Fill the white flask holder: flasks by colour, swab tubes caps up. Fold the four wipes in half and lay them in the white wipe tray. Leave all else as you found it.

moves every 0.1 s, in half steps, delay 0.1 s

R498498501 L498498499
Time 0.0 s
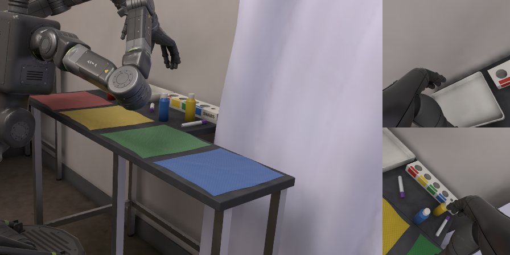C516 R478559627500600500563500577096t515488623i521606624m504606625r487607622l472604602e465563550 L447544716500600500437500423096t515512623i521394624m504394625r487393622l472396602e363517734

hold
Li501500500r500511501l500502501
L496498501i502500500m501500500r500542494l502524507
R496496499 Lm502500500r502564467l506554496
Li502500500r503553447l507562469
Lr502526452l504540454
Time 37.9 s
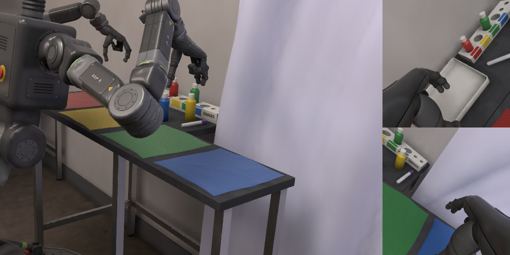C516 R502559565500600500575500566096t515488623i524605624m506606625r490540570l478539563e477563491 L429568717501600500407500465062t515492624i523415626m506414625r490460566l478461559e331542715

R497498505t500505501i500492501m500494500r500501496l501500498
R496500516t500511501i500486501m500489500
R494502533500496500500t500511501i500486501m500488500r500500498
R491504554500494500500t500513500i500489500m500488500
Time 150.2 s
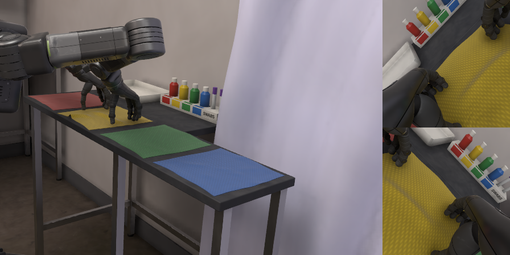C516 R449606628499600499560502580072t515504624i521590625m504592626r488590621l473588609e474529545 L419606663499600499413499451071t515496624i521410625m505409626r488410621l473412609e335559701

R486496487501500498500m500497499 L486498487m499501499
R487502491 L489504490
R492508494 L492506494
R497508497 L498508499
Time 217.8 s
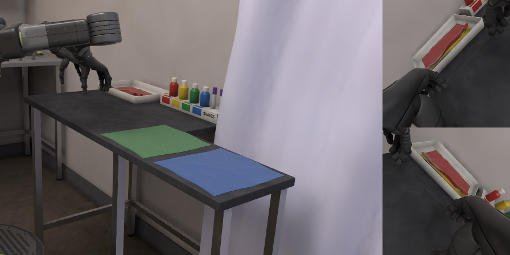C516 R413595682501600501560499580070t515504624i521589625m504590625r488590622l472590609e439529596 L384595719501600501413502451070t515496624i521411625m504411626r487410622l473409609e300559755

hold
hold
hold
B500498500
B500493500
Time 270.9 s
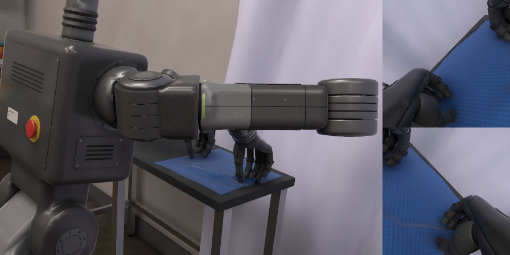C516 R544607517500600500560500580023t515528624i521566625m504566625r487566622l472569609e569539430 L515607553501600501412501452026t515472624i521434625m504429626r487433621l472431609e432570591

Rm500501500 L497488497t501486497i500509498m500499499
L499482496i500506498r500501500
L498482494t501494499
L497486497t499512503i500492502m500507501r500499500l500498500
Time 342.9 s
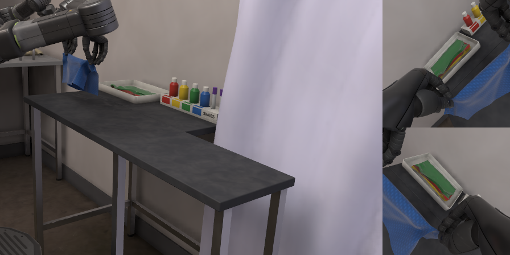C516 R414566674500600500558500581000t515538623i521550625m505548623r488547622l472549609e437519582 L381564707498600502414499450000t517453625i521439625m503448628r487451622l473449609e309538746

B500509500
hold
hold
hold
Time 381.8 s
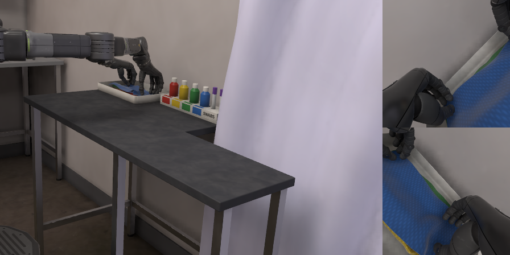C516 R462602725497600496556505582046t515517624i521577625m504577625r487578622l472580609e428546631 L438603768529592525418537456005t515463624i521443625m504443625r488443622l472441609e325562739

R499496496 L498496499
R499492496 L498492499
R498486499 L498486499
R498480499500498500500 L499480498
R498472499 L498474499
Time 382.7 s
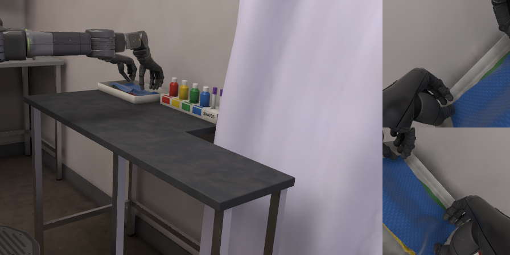C516 R461596724497600496556505583046t515517624i521577625m504577625r487578622l472580609e429543630 L438596768529592525418537456005t515463624i521443625m504443625r488443622l472441609e324559740

R484474486503500497500 L482474488
R483476482 L478478487
R480478480503500497500 L477480483
R480478480 L477480485
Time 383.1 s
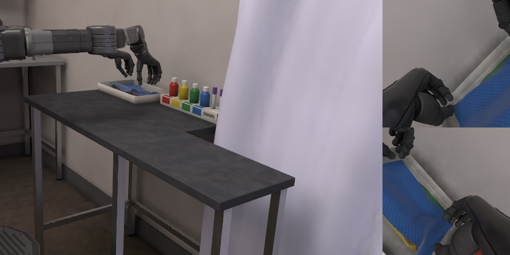C516 R459591722499600497556503583046t515517624i521577625m504577625r487578622l472580609e431540625 L434591766528593525418537457005t515463624i521443625m504443625r488443622l472441609e321556743

R480478480503500497500 L477480483500502500500
R480478480 L477480485
R480480478503502497500 L476480486
R478480481 L477480485
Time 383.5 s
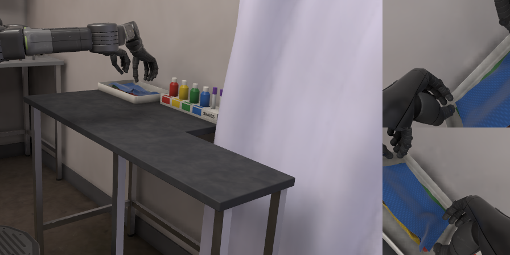C516 R455587718501600499556500583046t515517624i521577625m504577625r487578622l472580609e433537619 L430588763528593525417537457005t515463624i521443625m504443625r488443622l472441609e316555745

R480480480503500497500e505482480 L477480483501502502500
R480478480e505484478 L477480483
R482478480503500497500e505488478 L476480486
R480480480 L477480485498502501500
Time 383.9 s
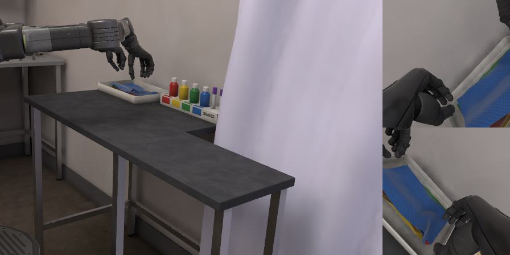C516 R452583714503600502556497583046t515517624i521577625m504577625r487578622l472580609e435534613 L425584760528593525417536458005t515463624i521443625m504443625r488443622l472441609e313553747

R480480480503500497500 L477480485
R483482484 L480484487
R488484487502502499500 L485486490
R492490492 L490490492
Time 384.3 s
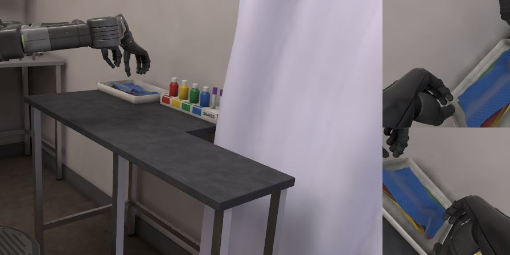C516 R448579710505600504557494582046t515517624i521577625m504577625r487578622l472580609e435532609 L421581757528593524416536459005t515463624i521443625m504443625r488443622l472441609e309552749

R494492493 L493494496
L495496497
hold
R498498499
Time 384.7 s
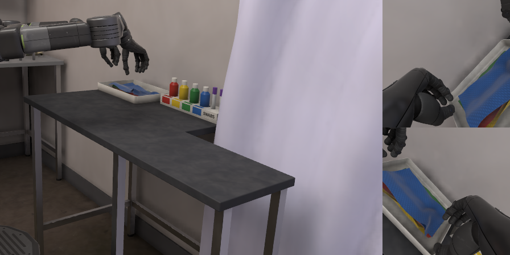C516 R447578709505600504557494582046t515517624i521577625m504577625r487578622l472580609e436532607 L420579756528593524416536459005t515463624i521443625m504443625r488443622l472441609e308552749

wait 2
R497498497501500498500t500494500i500505500m500506500r500505500l501503500 L495496497t500505500i500494500m500494500r500494500l500494500
R494498493t500493500i500507500m500507500r500507500l500506500 L490496494t500511500i500489500m500489500r500492499l499489500
R490496486501500498500 L483494490t500516500i500484500m500485500r500488500l500489500e491492504
R486494479501500498500l500504500 L477494485501500502500t500518500i500482500m500484500r500486500l499483500
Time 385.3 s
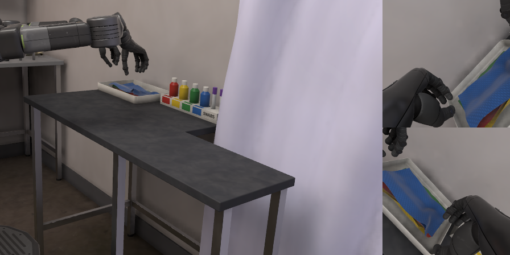C516 R447578709506600505557493582054t515513624i521581625m504582625r487582622l473583609e436532607 L419579756528593524416536459014t515467624i521439625m504438625r488439622l472436609e307552749

R484494471503500497500 L468492482t500518500i500482500m500483500r500482501l500484500
R480494464505500495500 L463492477499500502500t500513500i500488500m500487500r500485500l501488500
R478494462505500495500 L460492475r500490500
R478494462503500495500e503494464 L460492473499502502500l501496500
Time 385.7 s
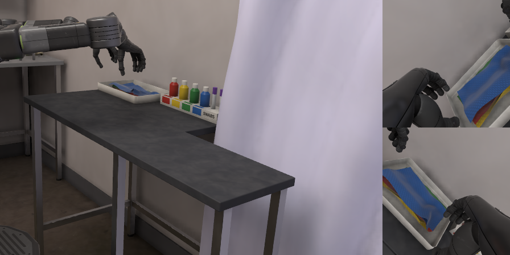C516 R444577704509599507557489582059t515510624i521584625m504584625r487585622l473587609e437532601 L413578752527593524416535459055t515488625i521418626m504418625r487420622l472417610e303550751

R480494464503500497500 L458492476
R478492464505500495500 L458490476497500503500
R478494462505500495500 L460492475
R478494462503498495500 L460492475
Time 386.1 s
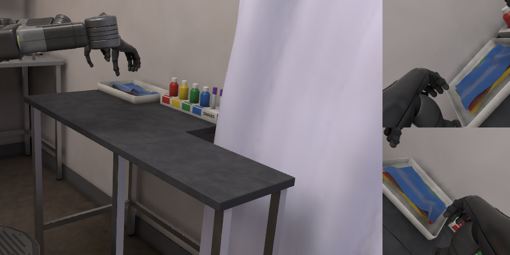C516 R440576696512599510556485581059t515510624i521584625m504584625r487585622l473587609e437531593 L405577747526594523415533459060t515491624i521416626m504416625r487416622l473413609e297550752

R480494462503500495500 L460492473499500502500e474490505
R478494464503500495500 L458490476
R478494464505500497500 L458490476499500502500
R478494464503500497500 L460494475
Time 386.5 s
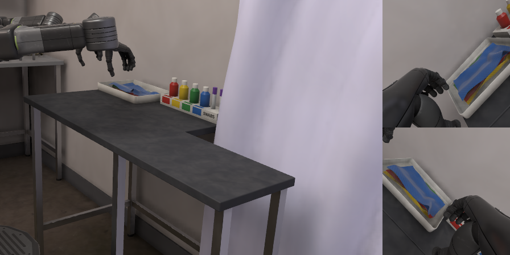C516 R436575689516598513556480581059t515510624i521584625m504584625r487585622l473587609e437532586 L397575742525594522415532458060t515491624i521416626m504416625r487416622l473413610e292548753

R482494470503500495500 L467494478499502502500
R485494475 L473494482
R491496482501500498500 L480494489498500501500
R493498489 L488496493
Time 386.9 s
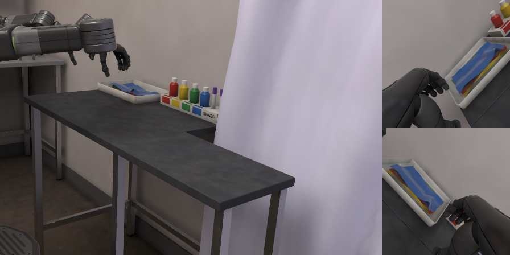C516 R432575683519597516555477580059t515510624i521584625m504584625r487585622l473587609e437533580 L390575738524595521414531459060t515491624i521416626m504416625r487416622l473413610e287548753

hold
R498498499 L498498499
hold
hold
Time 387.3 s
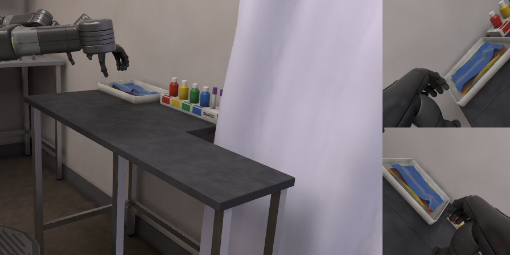C516 R432575681519597516555476580059t515510624i521584625m504584625r487585622l473587609e437533579 L389574737524595521415530458060t515491624i521416626m504416625r487416622l473413610e287548754

hold
hold
hold
hold
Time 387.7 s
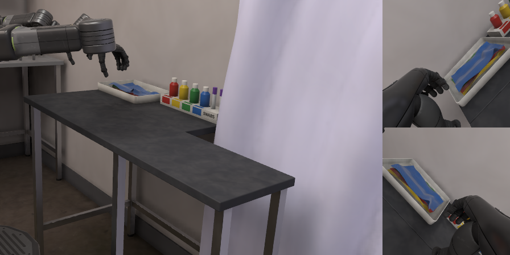C516 R432574681519597516555476580059t515510624i521584625m504584625r487585622l473587609e437533579 L389574737524595521414530458060t515491624i521416626m504416625r487416622l473413610e287548754

hold
hold
hold
hold
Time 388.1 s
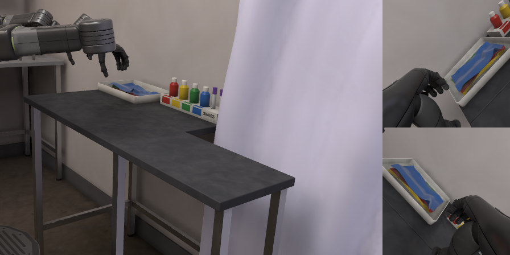C516 R432574681519597516555476580059t515510624i521584625m504584625r487585622l473587609e437533579 L389574737524595521414530458060t515491624i521416626m504416625r487416622l473413610e287548754

done
